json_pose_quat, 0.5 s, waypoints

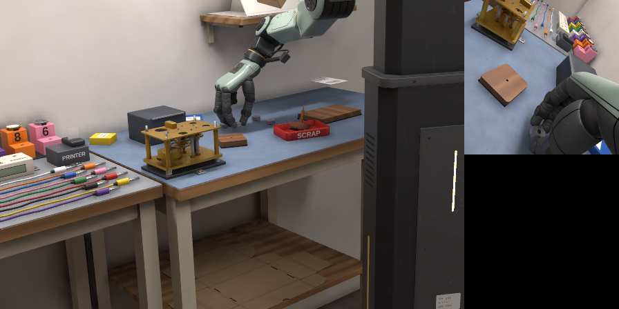R 617 250 35, 0 0 -100, -26 96 0, 14, tips 19 39 148, 31 71 150, 9 72 150, -13 49 72. Base. Camera -1268 537 510, 95 -14 -29, -15 -99 -4
{"arm": {"position": [0.617, 0.250, 0.035], "rotation": [0.001, -0.133, 0.991, 0.000], "gripper": 0.014, "thumb": [0.019, 0.039, 0.148], "index": [0.031, 0.071, 0.150], "middle": [0.009, 0.072, 0.150], "ring": [-0.013, 0.049, 0.072]}, "base": [0.000, 0.000, 0.000]}

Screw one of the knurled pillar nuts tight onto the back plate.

{"arm": {"position": [0.554, 0.302, 0.093], "rotation": [-0.001, -0.197, 0.980, -0.001], "gripper": 0.000, "thumb": [0.022, 0.057, 0.142], "index": [0.030, 0.061, 0.147], "middle": [0.008, 0.062, 0.146], "ring": [-0.013, 0.050, 0.068]}}
